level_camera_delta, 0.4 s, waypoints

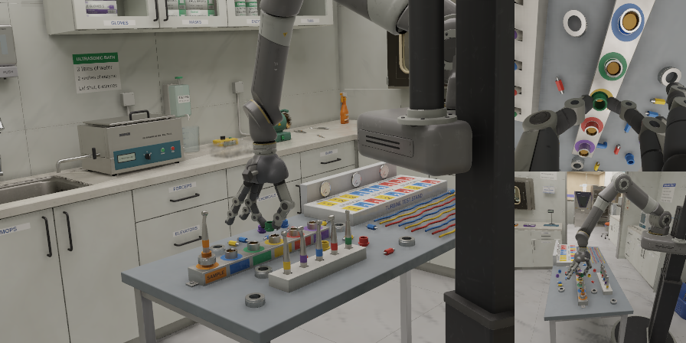R 5 419 1475, 0 100 0, -84 0 55, 17, tips 0 -22 175, 30 104 172, 0 18 177, -30 102 174. Base. Camera 1338, -1 19 98, 100 6 0

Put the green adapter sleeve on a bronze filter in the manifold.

R456507474500500500485t500518493i500495502m500473488r500506496
